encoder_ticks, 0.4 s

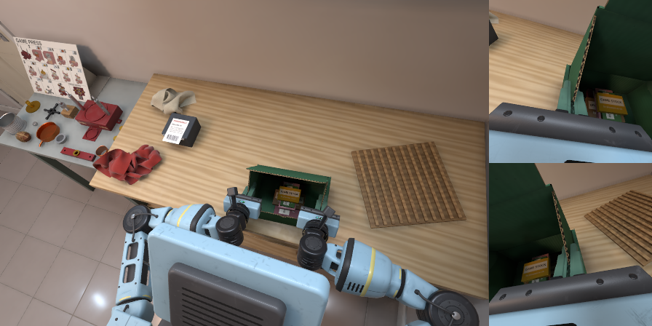R joints 129 38 -93 123 -148 86 91, 595 -129 144, 89 -1 -46, -2 -100 -2, 2. L joints 111 31 -76 122 -157 95 79, 592 102 131, 89 1 -46, 1 -100 -1, 2. Torso joints 333. Base. Camera 250 -121 1034, 41 27 -87, 29 -94 -15
3511,2476,995,3451,369,3022,3081,2,3308,2405,1187,3434,260,3130,2942,2,333,0,0,2048

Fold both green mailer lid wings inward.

3502,2482,978,3468,320,3018,3086,0,3295,2417,1168,3453,219,3107,2955,0,332,0,0,2048
